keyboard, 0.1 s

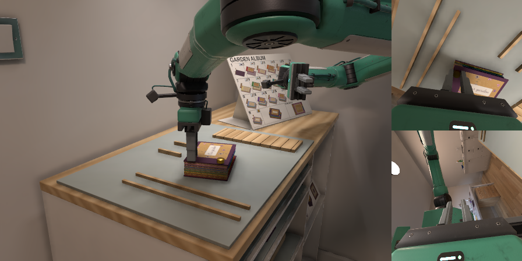R 314 131 865, -4 0 -100, 0 100 0, 22. L -9 271 698, 0 100 -1, 14 1 99, 18. Base. Camera 335, 0 29 96, 100 0 0

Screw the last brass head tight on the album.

L> e11 x18
